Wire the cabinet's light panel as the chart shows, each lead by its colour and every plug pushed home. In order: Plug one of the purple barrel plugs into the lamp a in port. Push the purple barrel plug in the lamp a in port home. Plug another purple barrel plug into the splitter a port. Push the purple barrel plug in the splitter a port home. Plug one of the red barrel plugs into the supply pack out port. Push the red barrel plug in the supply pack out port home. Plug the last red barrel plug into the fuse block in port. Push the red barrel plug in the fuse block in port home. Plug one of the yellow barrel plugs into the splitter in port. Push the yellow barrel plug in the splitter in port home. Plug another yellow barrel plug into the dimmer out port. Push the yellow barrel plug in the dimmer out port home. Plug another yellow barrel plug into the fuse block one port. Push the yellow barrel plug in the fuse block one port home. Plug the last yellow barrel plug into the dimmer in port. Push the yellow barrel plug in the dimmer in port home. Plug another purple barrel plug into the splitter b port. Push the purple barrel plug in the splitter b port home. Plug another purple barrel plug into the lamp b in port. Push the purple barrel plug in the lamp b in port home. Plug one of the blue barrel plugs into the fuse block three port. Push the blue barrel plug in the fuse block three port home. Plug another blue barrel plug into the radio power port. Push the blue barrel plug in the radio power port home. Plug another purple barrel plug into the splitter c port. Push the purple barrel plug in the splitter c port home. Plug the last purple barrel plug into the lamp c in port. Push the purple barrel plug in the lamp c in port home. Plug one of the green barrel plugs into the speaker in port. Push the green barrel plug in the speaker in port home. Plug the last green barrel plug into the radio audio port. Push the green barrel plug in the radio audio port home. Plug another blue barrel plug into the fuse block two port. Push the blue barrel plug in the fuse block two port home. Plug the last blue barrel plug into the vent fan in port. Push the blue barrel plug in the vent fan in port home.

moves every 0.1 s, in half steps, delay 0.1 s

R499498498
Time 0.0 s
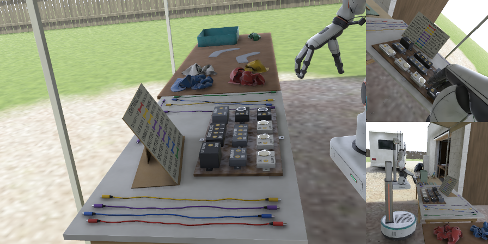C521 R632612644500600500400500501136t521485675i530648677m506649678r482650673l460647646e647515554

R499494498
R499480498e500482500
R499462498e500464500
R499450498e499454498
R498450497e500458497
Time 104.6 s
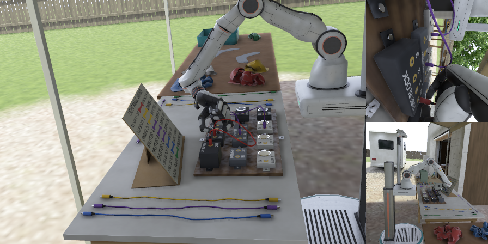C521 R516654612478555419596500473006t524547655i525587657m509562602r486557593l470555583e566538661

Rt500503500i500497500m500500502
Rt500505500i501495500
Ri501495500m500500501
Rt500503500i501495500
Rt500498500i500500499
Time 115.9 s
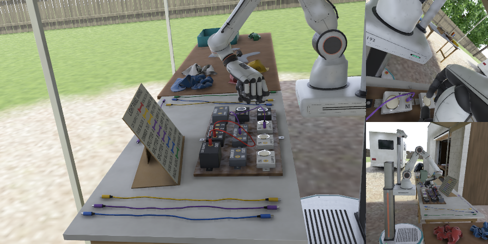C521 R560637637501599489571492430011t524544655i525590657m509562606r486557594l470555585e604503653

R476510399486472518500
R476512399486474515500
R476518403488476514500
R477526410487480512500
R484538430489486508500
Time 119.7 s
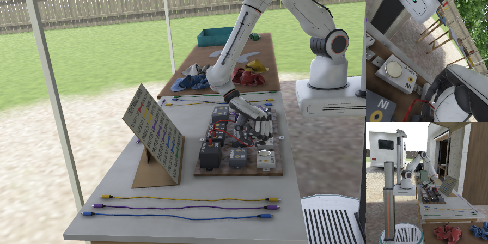C521 R551660583488595472592500461000t524552655i526578657m509562605r486557594l470555585e587517631

Rt500504500i501495499
Rt500505499i501494498
Rt500506499
Rt500504497i501495497m500500499r500500499l500500499
Rt501508495i502491495m500500496r500500496l500500496
R501496502t501511494i502488493m500500495l501500496
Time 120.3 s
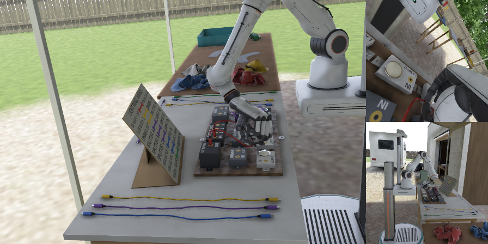C521 R551660583488595472592500461000t525555655i527575658m509562605r486557593l470555584e587517631

R500482503m500500495r500500496l501501496
R496462505m500500495r500500496l501501496
R491436509499500498500m500500496r500500496
R487418509m500500496r500501496l501501497
R481410511m500500496r500501496l500501497
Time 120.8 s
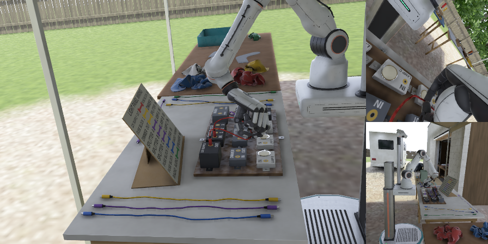C521 R550650584489595471592499461000t525556655i527573656m509562597r486557586l470556578e590513633

R474406512m500500496r500501496l500501497
R463408514500500500500m500500496r499501496l500501497
R457414516m500501496l500501497
R449418518499500498500r499502498l500501498
R438420520m500502498r500502498l500501499
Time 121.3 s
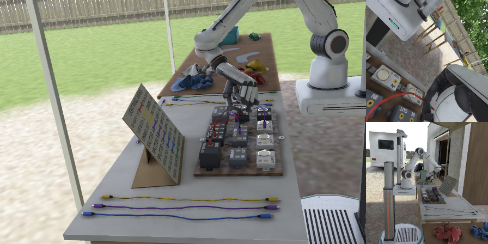C521 R540626588488595471592499461000t525556655i527573656m509563591r486558581l469558573e598507638

R430432523500500500500
R427444521m500501499r500502499
R422458522501500502500
R420472523
R423486524
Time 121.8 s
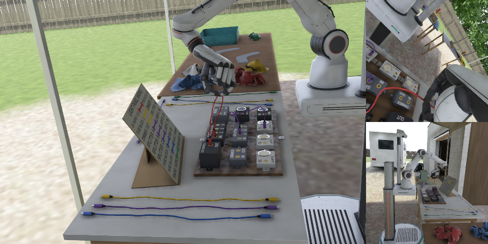C521 R521610594488595470592499462000t525556655i527573656m509564589r486561580l469559572e592511640

R422496522
R428508520
R430516519
R436522517501500502500
R442526515
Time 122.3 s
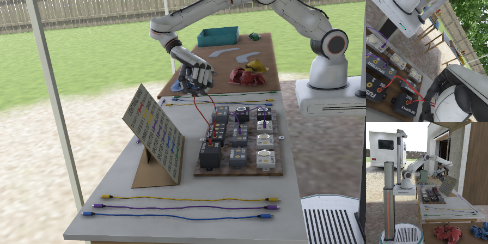C521 R500611599489595470592499462000t525556655i527573656m509564589r486561580l469559572e576525640

R446528515500502500500
R451530514
R454532511
R457534509
R461534511
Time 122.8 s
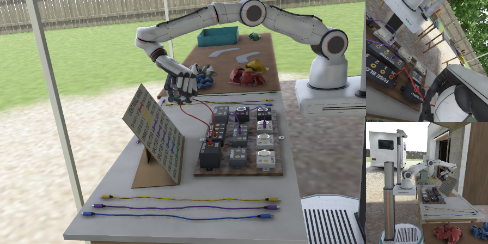C521 R486619603490595471592498462000t525556655i527573656m509564589r486561580l469559572e563544641

R465530510501500504500
R476522508
R486512505
R495506504
hold
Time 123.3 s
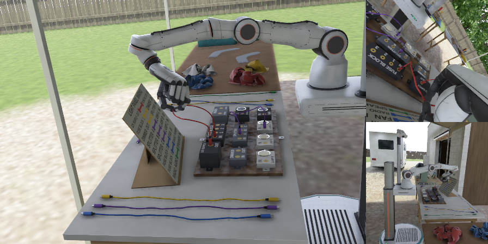C521 R479625605489595471592499462000t525556655i527573656m509564589r486561580l469559572e557560642

R503498500501500502500
hold
hold
hold
Rt500505497i501496497m500500503r500499502l501499502
Rt499495499i499508499m500498509r500495505l501499505
